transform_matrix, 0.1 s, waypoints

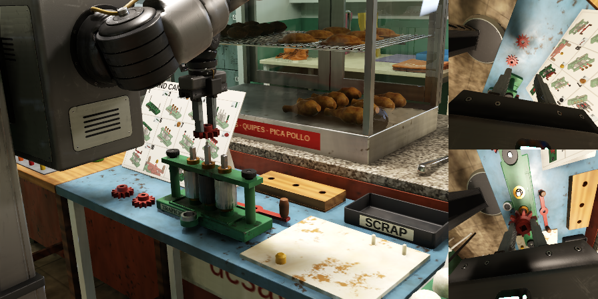R 415 -45 241, 0 0 -100, 100 -3 0, 29. L 407 233 241, 0 0 -100, 97 24 0, 48. Base. Camera -442 -908 557, 69 65 -30, 67 -74 -5
right matrix: 0.030 1.000 -0.003 0.415 1.000 -0.030 -0.003 -0.045 -0.003 -0.003 -1.000 0.241; gripper: 0.029
left matrix: -0.240 0.971 0.000 0.407 0.971 0.240 0.001 0.233 0.001 0.000 -1.000 0.241; gripper: 0.048
base: 0.000 0.000 0.000

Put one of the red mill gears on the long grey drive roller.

right matrix: 0.030 1.000 -0.003 0.416 1.000 -0.030 -0.003 -0.045 -0.003 -0.003 -1.000 0.217; gripper: 0.000
